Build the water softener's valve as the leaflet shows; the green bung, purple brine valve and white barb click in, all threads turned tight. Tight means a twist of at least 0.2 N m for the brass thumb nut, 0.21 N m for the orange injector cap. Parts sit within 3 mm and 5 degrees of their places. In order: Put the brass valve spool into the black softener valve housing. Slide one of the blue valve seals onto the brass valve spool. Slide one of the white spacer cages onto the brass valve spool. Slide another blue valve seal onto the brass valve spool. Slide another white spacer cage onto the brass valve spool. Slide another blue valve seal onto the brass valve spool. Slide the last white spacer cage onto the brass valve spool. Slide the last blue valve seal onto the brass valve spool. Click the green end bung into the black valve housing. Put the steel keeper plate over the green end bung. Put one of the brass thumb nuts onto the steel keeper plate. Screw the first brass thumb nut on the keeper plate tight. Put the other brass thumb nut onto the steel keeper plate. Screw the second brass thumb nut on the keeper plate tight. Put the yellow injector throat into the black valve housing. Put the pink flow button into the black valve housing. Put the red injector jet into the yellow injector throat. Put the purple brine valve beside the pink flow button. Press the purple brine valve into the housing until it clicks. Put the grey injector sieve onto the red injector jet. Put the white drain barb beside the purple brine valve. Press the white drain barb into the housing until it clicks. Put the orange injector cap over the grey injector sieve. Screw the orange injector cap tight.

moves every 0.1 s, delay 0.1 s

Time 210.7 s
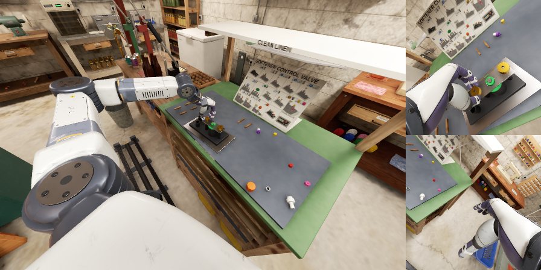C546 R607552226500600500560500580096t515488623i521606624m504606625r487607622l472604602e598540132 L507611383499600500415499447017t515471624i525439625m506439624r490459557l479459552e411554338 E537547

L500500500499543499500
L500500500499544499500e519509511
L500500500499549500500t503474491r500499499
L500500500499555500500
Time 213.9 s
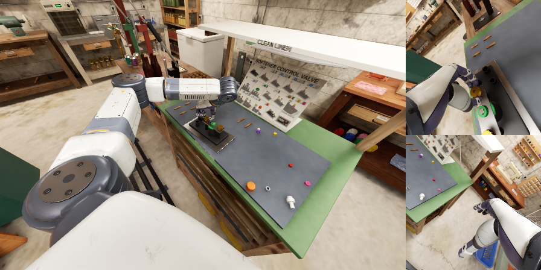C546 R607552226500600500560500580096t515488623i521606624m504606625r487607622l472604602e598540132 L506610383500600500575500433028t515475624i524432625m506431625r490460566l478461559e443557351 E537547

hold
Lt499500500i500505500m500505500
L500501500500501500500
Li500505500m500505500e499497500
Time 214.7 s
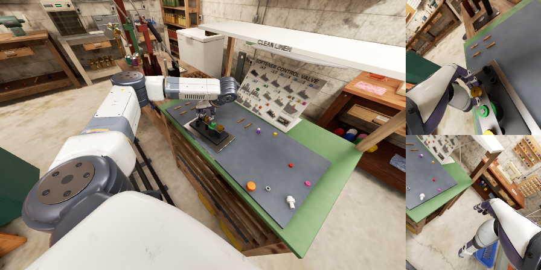C546 R607552226500600500560500580096t515488623i521606624m504606625r487607622l472604602e599540132 L506610383500600500574500433022t515474624i524437625m506437625r490460566l479461559e444556352 E537547

L500500501500546500500t504467486i498516493m499514493r500500497l500500497e462493491
L500500501500558499500t504467486i498517493m499514494r500500497
L499500501500562499500m500514494r500500497l501500498
L500500501500563500500t501468486r500500497l501499498
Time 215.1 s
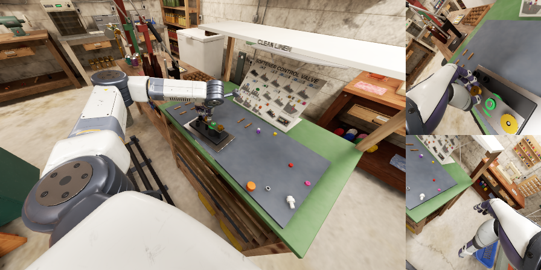C546 R607552226500600500560500580096t515488623i521606624m504606625r487607622l472604602e599540132 L507610383500600500522500402016t518470624i524439625m505441623r490460561l479461556e432554349 E537547

L501500501500563500500t499467486m501512495l501499498e455498478
L501500500500558499500t497467486m501511495r500499497l500500498
L501500500500551498500t497468486l500500498
L501500500500547498500t496470487i497517494m500511495
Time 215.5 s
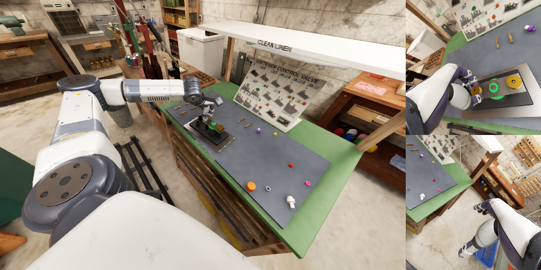C546 R607552226500600500560500580096t515488623i521606624m504606625r487607622l472604602e599540132 L507611383499600500445499416016t520470624i524438625m506441624r490459558l479460553e415554340 E537547

L501500500500545499500t495471488i497516494m499510495r499499499l500499499
L501500499500543499500t494472489r499499499
L501500500500542499500t493473489m500509496l500499499
L501500500500543500500r500499499l500499499
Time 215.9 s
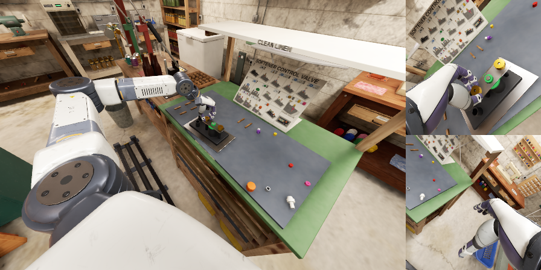C546 R607552226500600500560500580096t515488623i521606624m504606625r487607622l472604602e599540132 L507611383500600500408500461015t521470624i524438625m505441624r490458557l479459552e411554338 E537547

L501500501500545500500
L502500501500549500500t490473489i497517494r500499499
L502500500500556499500t489472488
L503500498500549499500t493473489i496520493
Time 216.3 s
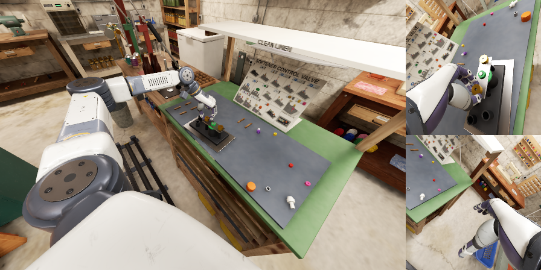C546 R607552226500600500560500580096t515488623i521606624m504606625r487607622l472604602e599540132 L507611384500600500402500521013t513468623i525436626m506444623r490458556l478458551e418556342 E537547

L501499496499529500500t504480493i496522493m500505499r500499500
L496499496t511488497i497514496m500505499
Lt510492499i499510497
Lt510497500i499508497m500503499
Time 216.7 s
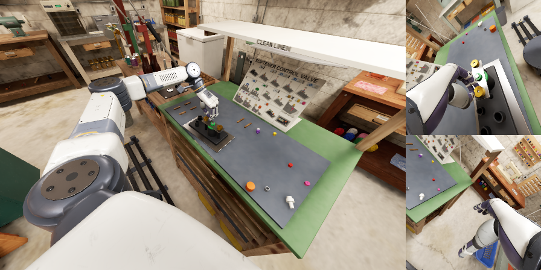C546 R607552226500600500560500580096t515488623i521606624m504606625r487607622l472604602e598540132 L508610384501600500416501554000t506457620i523442625m506446623r490457556l478458551e428559347 E537547

Lt510499501i499507498m500501500
Lt509503501i499504498m500498500r500501502l500501501
Lt508511503i500496499m500491501r500503504l501502505
Lt508516504i500491500m500487502r500502506
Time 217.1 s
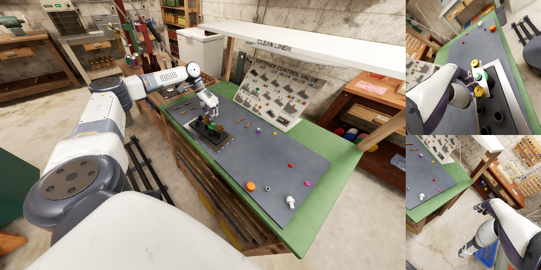C546 R607552226500600500560500580096t515488623i521606624m504606625r487607622l472604602e598540132 L508610384501600500416501554000t506458620i523441625m506444624r490458557l478459551e428558347 E537547

Lt508517504i500491500l501501507
Lt512515503r500500503
Lm500498500r500500502
Lt502501500r500500502l500500501
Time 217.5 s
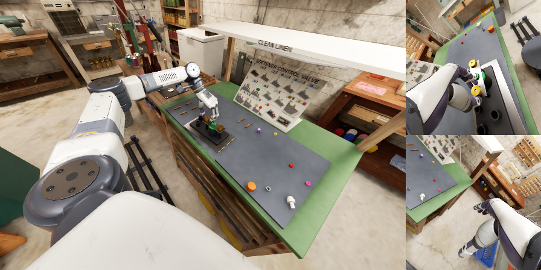C546 R607552226500600500560500580096t515488623i521606624m504606625r487607622l472604602e599540132 L508610383500600499416501554029t516476624i523432625m507432626r490459563l479461559e428559347 E537547

Lt498498500r500500502
Lt498497500i500501500r500500502
hold
hold
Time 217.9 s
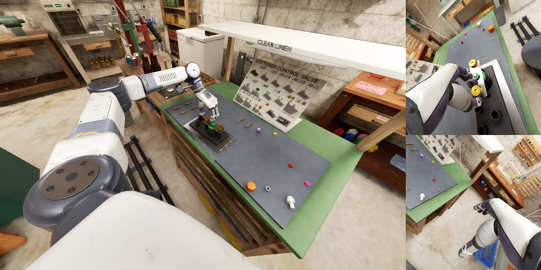C546 R607552226500600500560500580096t515488623i521606624m504606625r487607622l472604602e599540132 L507611383500600500416500554029t515475624i523432625m507432625r490459565l479461559e428558347 E537547

hold
hold
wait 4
L500500500500499500500
L499500499500495500500
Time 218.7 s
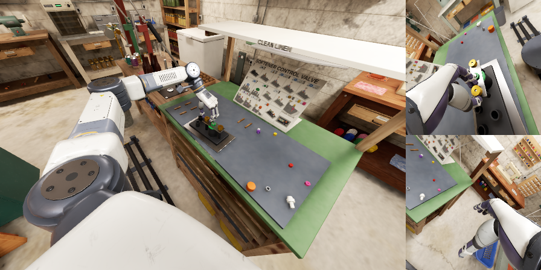C546 R607552226500600500560500580096t515488623i521606624m504606625r487607622l472604602e599540132 L507611383500600500416500554028t515475624i523432625m507432625r490459565l479461559e428558347 E537547

L498500497500488500500
L498500498501475500500
L499500499501463500500
L499500500500455500500
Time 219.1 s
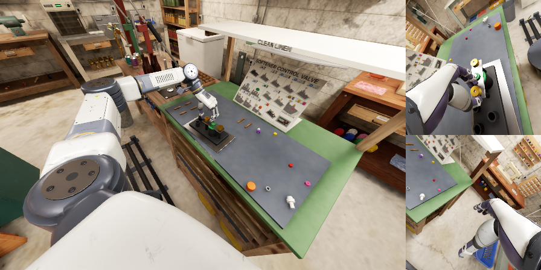C546 R607552226500600500560500580096t515488623i521606624m504606625r487607622l472604602e598540132 L507611383500600500408500539028t515475624i523432625m507432625r490459565l479461559e423558345 E537547

L500500500500453500500
L501499500500455499500
L501500500500457499500
L500500500500470499500
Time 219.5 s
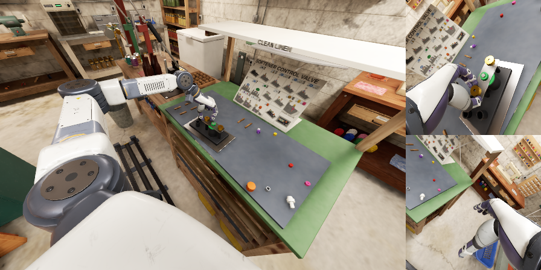C546 R607552226500600500560500580096t515488623i521606624m504606625r487607622l472604602e599540132 L507611383499600500402499479028t515475624i523432625m507432625r490459565l479461559e413556339 E537547

L500500500500486500500
hold
hold
L500500501500500500500
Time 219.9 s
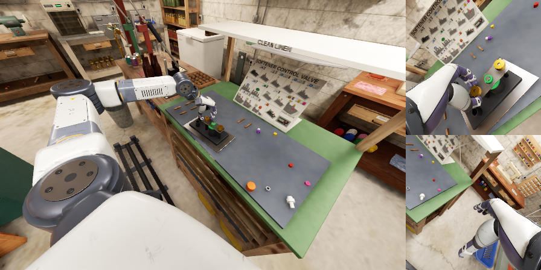C546 R607552226500600500560500580096t515488623i521606624m504606625r487607622l472604602e599540132 L507611383500600500411500454028t515475624i523432625m507432625r490459565l479461559e411556338 E537547

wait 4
L501500500t500495500i500504500m500505500
hold
L501499500500501500500t500498500i500504500m500505500
Lt500500499i500504500m500504500
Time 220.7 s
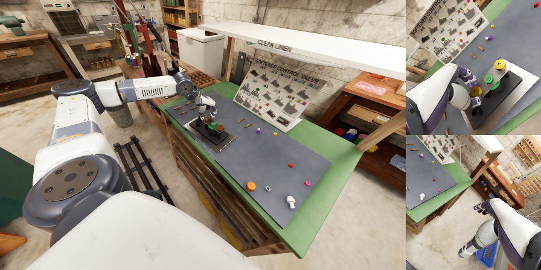C546 R607552226500600500560500580096t515488623i521606624m504606625r487607622l472604602e599540132 L507611383500600500411500454023t515473625i523435625m507435625r490459565l479461559e411556338 E537547

L501500500500502500500t500492498i500502500m500503499
L500500500500505500500t502478493i499507497m499508496r500500498l500500498
L500500500500518500500t503466487i498513495m499513493r500500497
L500500500500532500500t504464485i498514494m499514493l501500497
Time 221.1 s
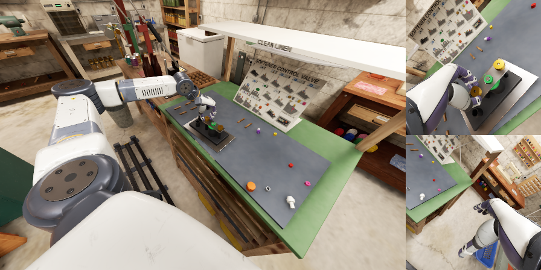C546 R607552226500600500560500580096t515488623i521606624m504606625r487607622l472604602e599540132 L507610383500600500410500457019t515472624i523438625m506438625r490459565l479461559e411556338 E537547

L501500500500543500500t502466486i498516494m500514493r500500497
L502500499500548500500t499467486r500500497l501499498e523502514
L502499498500550500500t498468486i497518493m500513494l500500498
L501499497499550500500t496468486r500500497l500500498
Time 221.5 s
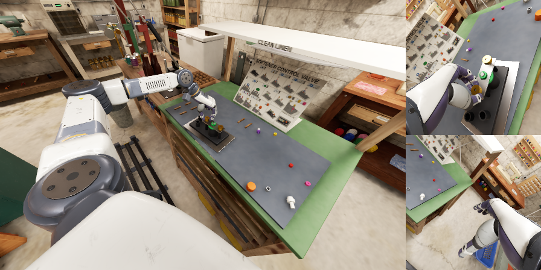C546 R607552226500600500560500580096t515488623i521606624m504606625r487607622l472604602e599540132 L507611383499600500400499506016t521469624i524437625m506440624r490459561l479460556e417557341 E537547

L501499497499538499500
Lt489469486m500509495r500499497l500499498
L499498496500506500500t486470486m500507496l500499498
Lt484471487m500506496l500499498
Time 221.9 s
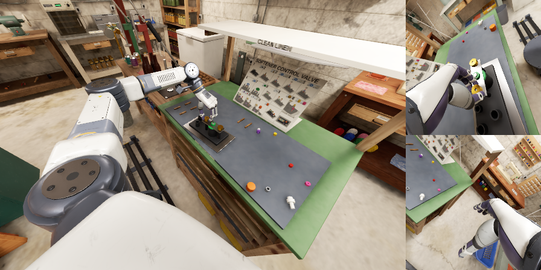C546 R607552226500600500560500580096t515488623i521606624m504606625r487607622l472604602e598540131 L507611383501600500414501552013t528468623i523436625m506444623r490459559l479460554e426559346 E537547

Lt483472488m500506497r499499499
L500499496500499501500t491481493i499512496m500504498r500499499
L500499497500495501500t497496499i500503499m500501499r500500501
L500499497500487501500t501501500i500498500m501499500r500501501l500500501
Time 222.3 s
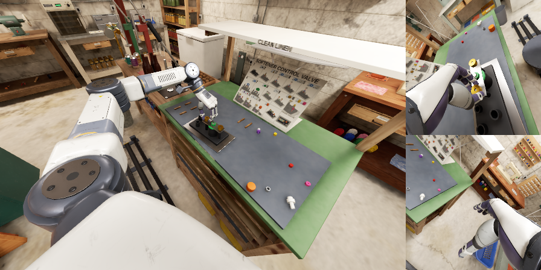C546 R607552226500600500560500580096t515488623i521606624m504606625r487607622l472604602e599540132 L507611383500600500415500552013t526468623i524436625m505443623r490458557l478459552e427559346 E537547

L500499498500473500500t501503500i499496500m501497500
L499499498500460500500t500503499i499495500m500495500
L499500498500454500500t500502499i500498500e469491484
L499500499500453500500i500501500m500498500
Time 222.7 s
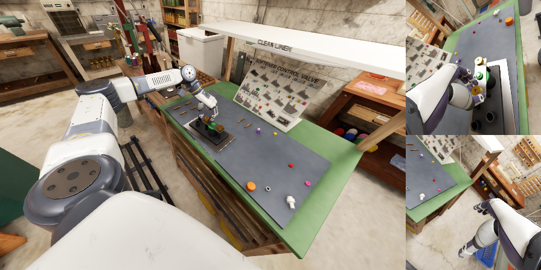C546 R607552226500600500560500580096t515488623i521606624m504606625r487607622l472604602e598540132 L507611383500600500403500523021t527472624i523432625m505440624r490459558l478459552e419558343 E537547

L500500500500454500500
L500500501500459499500
L500499501500474499500
L500500500500489499500t497501501m500497500r500500502l500500501
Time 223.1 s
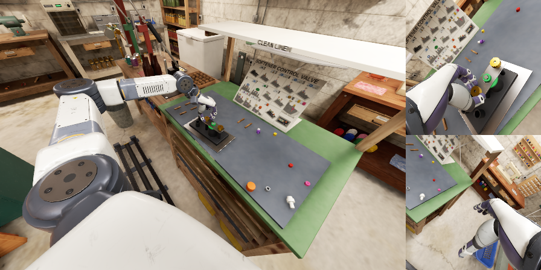C546 R607552226500600500560500580096t515488623i521606624m504606625r487607622l472604602e598540132 L507611383499600500405499469023t527473623i523433625m505438624r490459558l478459552e412556338 E537547

Lt493501501i500499500m501496501l501501504
Lt491501501m501495501r500499504l500501503
Lt492501500r500500504l500500503
Lt494500501r500500503l500500502
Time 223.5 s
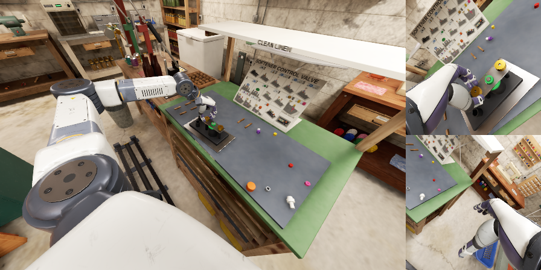C546 R607552226500600500560500580096t515488623i521606624m504606625r487607622l472604602e598540132 L507610383501600500411500454026t521474624i523433625m506434624r490459560l478460555e411555338 E537547

Lt495501501i500503501m500504501r500501504l501501504
Lt498501500
Li500504500m500504500
L500500499500501501500t500496499i500502499m500501499r500500501
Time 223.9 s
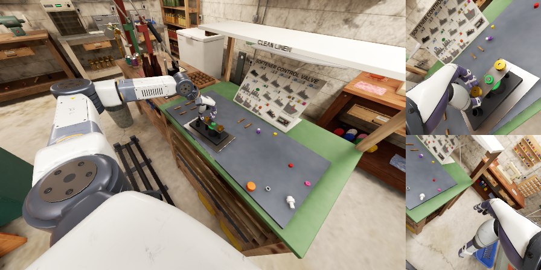C546 R607552226500600500560500580096t515488623i521606624m504606625r487607622l472604602e598540132 L507610383501600500411500454026t515476625i523434626m506435626r490460565l479461559e411555338 E537547

Lt501488498i500505498m500504498r500500499l500500499
L500500500500502500500t500496500i501503500m500503500r500500501l501500500
L500500500500505500500t501495499i500502500m500502500r500501500
L500500500500518500500t502482495i499508498m500507497r500500498l500500498
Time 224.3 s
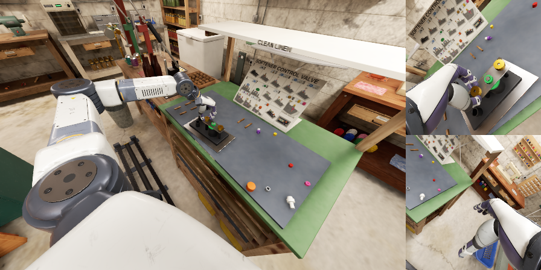C546 R607552226500600500560500580096t515488623i521606624m504606625r487607622l472604602e598540132 L507611383500600500411500455020t515472624i523437625m506438624r490460565l479461559e411555338 E537547

L500500500500532500500t503470488i497514494m499513493r500500497l500500497
L500500500500543500500t503468487i497516494m499514493r500500497
L501500499500548500500t500468486i497518493m500515493r500500497l501499497
L501500498500550499500i498520493m501513494r500500497e530504517
